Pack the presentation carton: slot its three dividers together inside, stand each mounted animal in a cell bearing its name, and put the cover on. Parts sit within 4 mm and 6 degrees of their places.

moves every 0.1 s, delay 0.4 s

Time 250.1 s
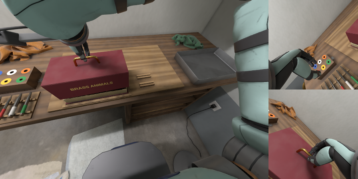C556 R460552315494600505477493597004t513534604i518550604m504550607e542497299 L378539292500600500523500403023t512478605i518443606m503443606e374518199

R501503500499500500500
R501501501498500500500
R501500503498500500500
R500499504497500499500
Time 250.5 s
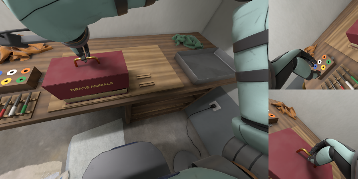C556 R460553315493600505477493597004t513534604i518550604m504550607e542497300 L378539292500600500523500403023t512478605i518443606m503443606e374518199

R500499504497500499500
R500501503498500500500
R501502501
R502502498
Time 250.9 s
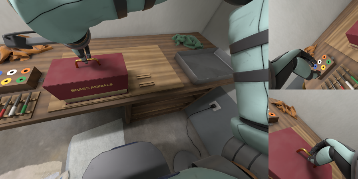C556 R460555316493600503477495597004t513534604i518550604m504550607e542499301 L378539292500600500523500403023t512478605i518443606m503443606e374518199

R502501496500500500500
R502500495
R502500495
R502501495502500501500
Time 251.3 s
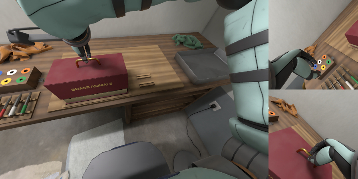C556 R460556317494600499477499597004t513534604i518550604m504550607e542500302 L378539292500600500523500403023t512478605i518443606m503443606e374518199

R502502496503500501500
R502503498
R502504498502500500500
R502504498502500501500
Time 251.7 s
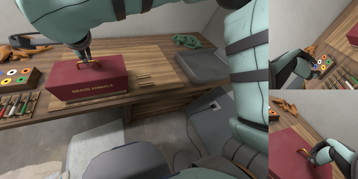C556 R460557316494600499477499597004t513534604i518550604m504550607e542500301 L378539292500600500523500403023t512478605i518443606m503443606e374518199

R501503498
R501503499501500500500
R502504499
R502504499
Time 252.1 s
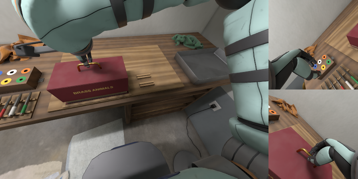C556 R460559315493600503477495597004t513534604i518550604m504550607e541500301 L378539292500600500523500403023t512478605i518443606m503443606e374518199

R502503499
R501503499
R501502499
hold
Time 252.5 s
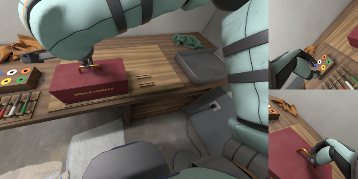C556 R460562315493600505477494597004t513534604i518550604m504550607e541501302 L378539292500600500523500403023t512478605i518443606m503443606e374518199

hold
Rt500507498i500496499m500497499
Rt500502499i500499499m500499499
R501500499t500499500i500501500m500501500
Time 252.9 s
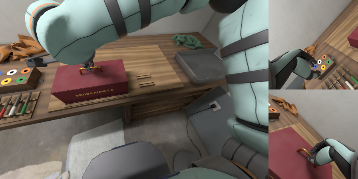C556 R460564315493600505477494597003t513534603i518550604m504550607e540502302 L378539292500600500523500403023t512478605i518443606m503443606e374518199

R501500499501500500500t500499500i500501500m500502500
Rt500498500i500502500m500502500
Rt500497500i500503500m500503500
Rt500492500i500506500m500507499
R502498499t500486501i500513501m500511499
Rt500481501i499517501m500515499
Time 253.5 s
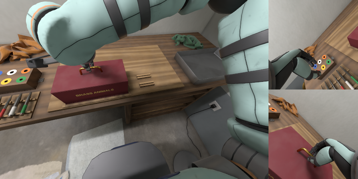C556 R460564315493600505477493597005t513533604i519551604m504551607e540502302 L378539292500600500523500403023t512478605i518443606m503443606e374518199

Rt500479501i499520501m500517500
Rt500482500i499516500m500514499
Ri500509500m500509500
Ri500502500
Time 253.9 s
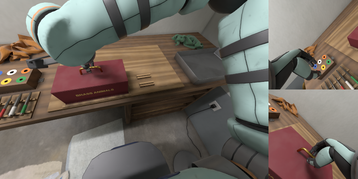C556 R460564315493600505477493597018t513527604i519558604m504557606e540502302 L378539292500600500523500403023t512478605i518443606m503443606e374518199

Ri500498500
hold
Ri500498500
hold
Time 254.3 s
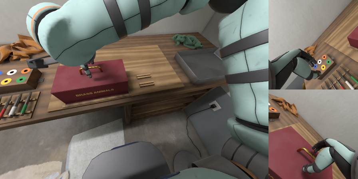C556 R460564315493600505477493597058t513505605i518578605m504574605e540502302 L378539292500600500523500403023t512478605i518443606m503443606e374518199

hold
R501497499
R501489499
R502480499
R509472499
R518468500
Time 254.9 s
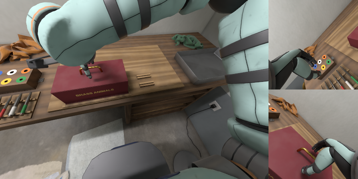C556 R460564315493600505477493597060t513503604i518576605m504576606e540502302 L378539292500600500523500403023t512478605i518443606m503443606e374518199

R527468500
R534469500
R536470500
R535472500
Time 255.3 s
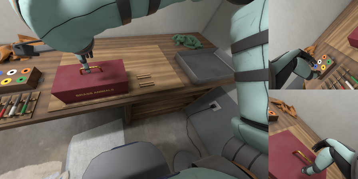C556 R463555315493600505477493597060t513503604i518576605m504576606e543498300 L378539292500600500523500403023t512478605i518443606m503443606e374518199

R527477500
R519484499
R510491499
hold
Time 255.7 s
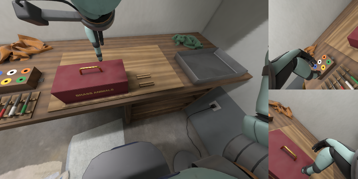C556 R476542315492600506477493597060t513503604i518576605m504576606e558493297 L378539292500600500523500403023t512478605i518443606m503443606e373518199

hold
hold
hold
hold
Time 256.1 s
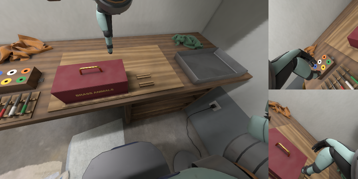C556 R483537315493600505477493597060t513503604i518576605m504576606e567491295 L378539292500600500523500403023t512478605i518443606m503443606e373518199

hold
hold
hold
hold
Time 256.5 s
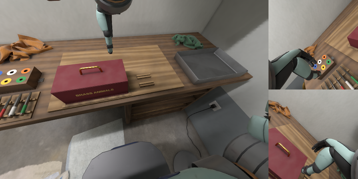C556 R483537315493600505477493597060t513503604i518576605m504576606e567491295 L378539292500600500523500403023t512478605i518443606m503443606e374518199

hold
hold
hold
hold
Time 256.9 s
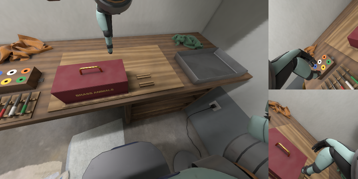C556 R483537315493600505477493597060t513503604i518576605m504576606e567491295 L378539292500600500523500403023t512478605i518443606m503443606e374518199

done
